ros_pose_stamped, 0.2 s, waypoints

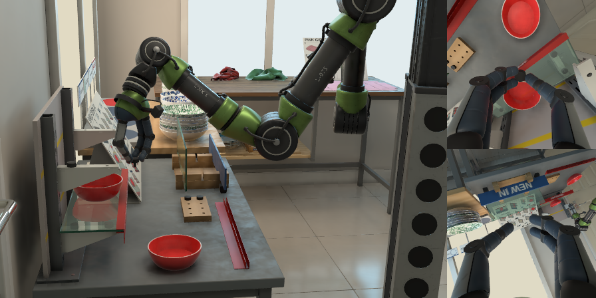R 275 -431 265, 64 55 -53, -46 83 31, 25, tips 0 -22 145, 12 21 146, -12 20 146. L 582 350 204, -1 0 -100, 43 90 -1, 11, tips 0 15 145, 12 -14 146, -12 -13 146. Base. Camera 130 1567 591, 19 -94 -28, -98 -20 2
right_pose: {position: {x: 0.2746, y: -0.4308, z: 0.2646}, orientation: {x: -0.149, y: 0.863, z: 0.249, w: 0.413}}
right_gripper: {position: 0.0251}
right_thumb: {thumb_x: 0.0000, thumb_y: -0.0215, thumb_z: 0.1452}
right_index: {index_x: 0.0115, index_y: 0.0210, index_z: 0.1463}
right_middle: {middle_x: -0.0115, middle_y: 0.0203, middle_z: 0.1461}
left_pose: {position: {x: 0.5815, y: 0.3504, z: 0.2043}, orientation: {x: -0.222, y: -0.975, z: 0.002, w: 0.004}}
left_gripper: {position: 0.0106}
left_thumb: {thumb_x: 0.0000, thumb_y: 0.0145, thumb_z: 0.1450}
left_index: {index_x: 0.0115, index_y: -0.0137, index_z: 0.1465}
left_middle: {middle_x: -0.0115, middle_y: -0.0127, middle_z: 0.1463}
base: {forward: 0.0000, left: 0.0000, turn_left: 0.000}

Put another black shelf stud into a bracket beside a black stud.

right_pose: {position: {x: 0.2745, y: -0.4308, z: 0.2646}, orientation: {x: -0.151, y: 0.863, z: 0.249, w: 0.413}}
right_gripper: {position: 0.0253}
right_thumb: {thumb_x: 0.0000, thumb_y: -0.0225, thumb_z: 0.1443}
right_index: {index_x: 0.0115, index_y: 0.0211, index_z: 0.1462}
right_middle: {middle_x: -0.0115, middle_y: 0.0204, middle_z: 0.1460}
left_pose: {position: {x: 0.6061, y: 0.4354, z: 0.2584}, orientation: {x: -0.222, y: -0.975, z: -0.003, w: -0.003}}
left_gripper: {position: 0.0000}
left_thumb: {thumb_x: 0.0000, thumb_y: 0.0103, thumb_z: 0.1437}
left_index: {index_x: 0.0115, index_y: -0.0100, index_z: 0.1450}
left_middle: {middle_x: -0.0115, middle_y: -0.0100, middle_z: 0.1450}
base: {forward: -0.0002, left: -0.0002, turn_left: 0.000}
